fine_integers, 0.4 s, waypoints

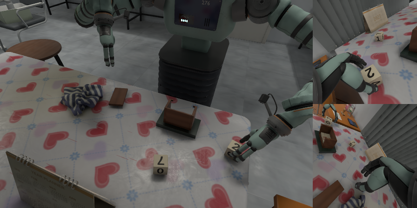R 469 -200 202, 0 0 -100, 87 49 0, 28, tips 13 19 105, 18 60 105, 4 59 105. L 530 283 43, -11 -41 -91, -96 27 0, 60, tips 13 -4 104, 18 -76 105, 3 -76 105. Base. Camera 963 171 530, -70 -28 -66, -39 92 3
46920,-20002,20183,15800,27134,30,2765,1288,1922,10490,1817,5968,10518,390,5928,10540,53023,28290,4296,16706,-22093,3710,5984,1280,-375,10411,1807,-7612,10522,341,-7626,10500,0,0,0

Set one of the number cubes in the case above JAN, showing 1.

46906,-19999,20204,15800,27135,52,2776,1278,1935,10489,1814,5974,10516,390,5922,10544,53031,28312,3246,16787,-22052,3721,4381,1285,-1275,10412,1805,-6757,10522,343,-6857,10502,-10,3,-1
